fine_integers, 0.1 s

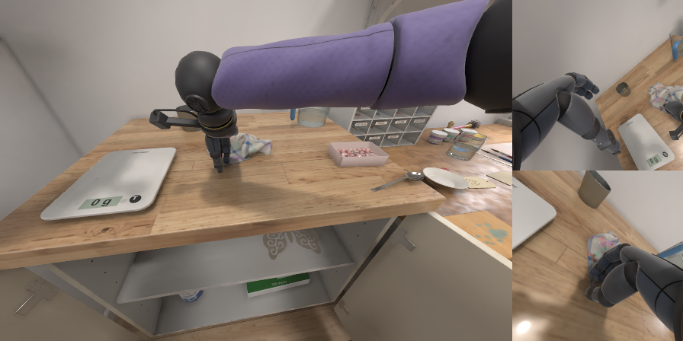R 585 18 17, -5 1 -100, 98 -17 -5, 20, tips 17 23 105, 26 58 107, 7 58 107. L 561 169 448, 0 0 -100, -100 0 0, 83, tips 17 11 104, 26 -92 107, 7 -92 107. Head -9 36. Camera 240 -13 236, 80 -12 -58, -15 -99 0
58487,1758,1696,-23768,-19949,432,1996,1683,2257,10535,2632,5814,10658,718,5813,10657,56066,16864,44831,-22215,22211,21,8260,1681,1081,10424,2632,-9179,10656,718,-9179,10656,-1513,6202

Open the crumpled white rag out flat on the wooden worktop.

55477,2973,1501,-22222,-21675,478,2036,1631,2204,10546,2632,5853,10675,718,5855,10676,56072,16867,44830,-22211,22203,32,8260,1681,1081,10424,2632,-9178,10656,718,-9178,10656,-1506,6187
